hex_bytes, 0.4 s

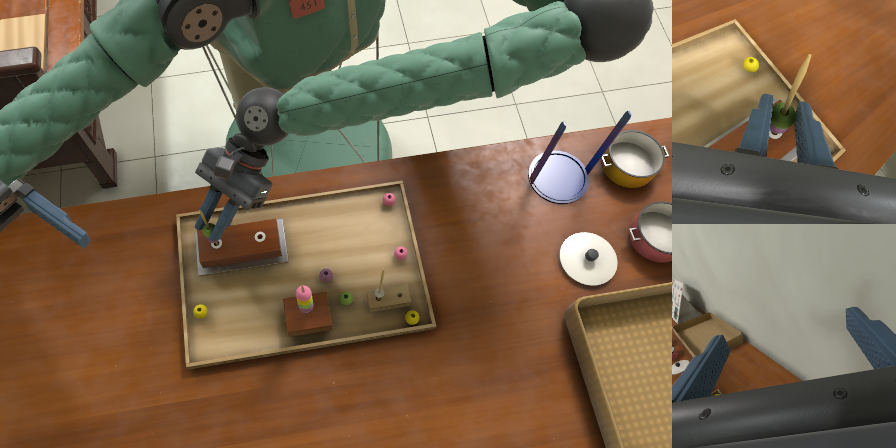R -297 559 191, 83 7 -56, -55 -14 -83, 110. L -218 938 409, -48 62 -62, -79 1 61, 22. Camera 1048, -1 91 40, 100 1 0

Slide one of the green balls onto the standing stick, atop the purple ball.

8037FD7FB8008008000007FA803807800800800B35
